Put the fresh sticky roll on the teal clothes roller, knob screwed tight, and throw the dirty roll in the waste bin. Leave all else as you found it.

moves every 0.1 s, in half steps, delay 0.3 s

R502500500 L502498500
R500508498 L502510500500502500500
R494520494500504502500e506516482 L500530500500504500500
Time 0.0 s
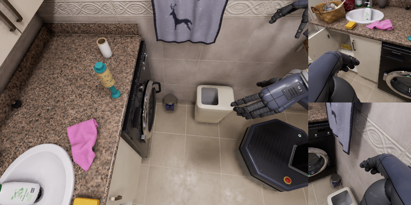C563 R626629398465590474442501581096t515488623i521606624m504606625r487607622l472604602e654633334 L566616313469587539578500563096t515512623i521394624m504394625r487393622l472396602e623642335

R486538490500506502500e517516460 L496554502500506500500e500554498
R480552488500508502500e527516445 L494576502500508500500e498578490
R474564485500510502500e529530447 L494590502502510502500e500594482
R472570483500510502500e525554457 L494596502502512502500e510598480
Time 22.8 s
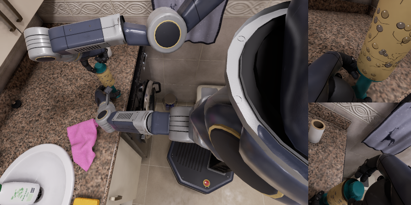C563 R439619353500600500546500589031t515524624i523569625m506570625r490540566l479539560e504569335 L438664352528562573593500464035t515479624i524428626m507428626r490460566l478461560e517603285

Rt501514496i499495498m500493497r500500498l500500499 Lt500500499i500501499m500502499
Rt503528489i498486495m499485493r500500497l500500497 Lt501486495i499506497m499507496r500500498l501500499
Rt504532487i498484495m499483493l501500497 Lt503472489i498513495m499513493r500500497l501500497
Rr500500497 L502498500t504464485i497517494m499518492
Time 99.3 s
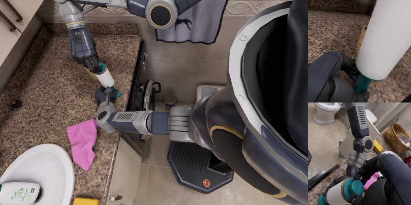C563 R438618352500600500519500402023t515528624i524566625m506566625r490540562l479539556e503576365 L438665352528561574594500465019t515471624i525438625m506436625r490457556l478458551e516603286

R504502500500606500500r500501497l500501498
R502502500500608500500
R502502498500608500500
R502502498500608500500t502517495r500501499l500501499
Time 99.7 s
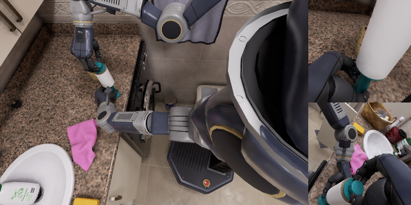C563 R438618352500600500461500408022t515528624i524566625m506566625r490540559l479539553e517591357 L438665352528561574594500465019t515471624i525438625m506436625r490457556l478458551e516603286

R502502498502608500500e557526461
R502502500502610500500
R502502498500610500500r499501499l500501499
R502502498500608500500 Lt500473490m500513495
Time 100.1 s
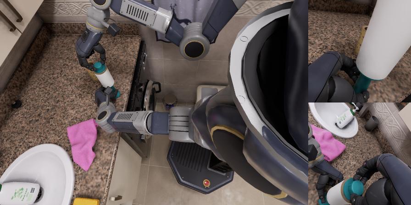C563 R439618352501600500406500465022t514528624i524565625m506566625r490541557l478541552e531599349 L438665352528561574594500465019t515471624i525438625m506436625r490457556l478458551e516603286

R502502498502608500500
R502502500502608500500
R502502500502608500500
R502502498502610498500
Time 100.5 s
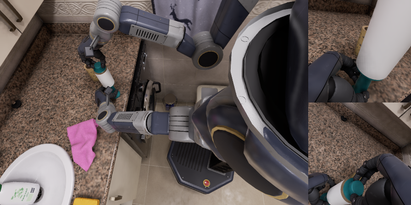C563 R439618352501600499406501534022t514528624i524565625m506566625r490542556l478542551e534600344 L438665352528561574594500465019t515471624i525438625m506436625r490457556l478458551e516603286

R500502498500610498500
R500502500500606500500
R502502500502602500500
R504500500502572498500
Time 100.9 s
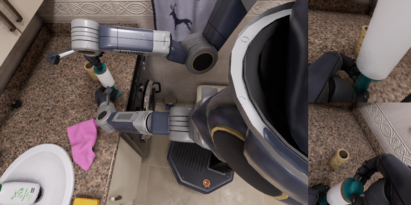C563 R439618351500600499471501596022t514528624i524565625m506566625r490542556l478542551e520587332 L438665352528561574594500465019t515471624i525438625m506436625r490457556l478458551e516603286

R504500500500532498500
hold
hold
Rt503516495i498493498m500492497r500501500
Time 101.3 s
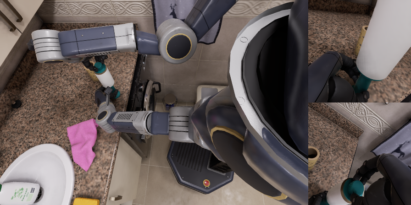C563 R438618351500600501529499596022t514528624i524566625m506566625r490542556l478542551e509574331 L438665352528561574594500465019t515471624i525438625m506436625r490457556l478458551e516603286

R502500500t501507498i499497499m500497499
Rt500499500i500501500m500501500r500499500
Rt500498500i500502500m500502500r500499500
Rt500497500i500503500m500503500
